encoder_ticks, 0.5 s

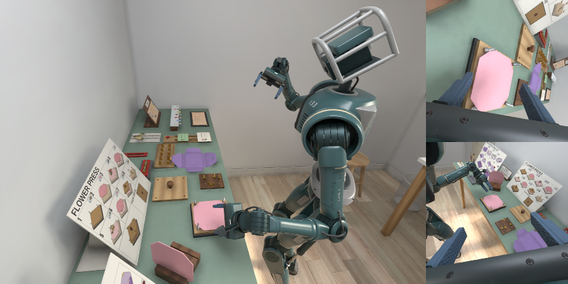R joints 44 49 -4 129 -65 85 -40, 337 -141 432, 11 87 -47, 92 9 39, 110. L joints -18 13 47 116 -114 81 13, 346 421 93, 72 -31 -62, 37 -59 72, 80. Torso joints 446. Base. Camera 166 959 754, 32 -80 -51, -92 -40 5
2544,2606,2007,3511,1308,3012,1591,110,1839,2195,2585,3369,756,2972,2192,80,446,0,0,2048

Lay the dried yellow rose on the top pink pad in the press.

2544,2606,2007,3510,1308,3012,1591,110,1843,2218,2598,3404,768,2999,2240,82,446,0,0,2048
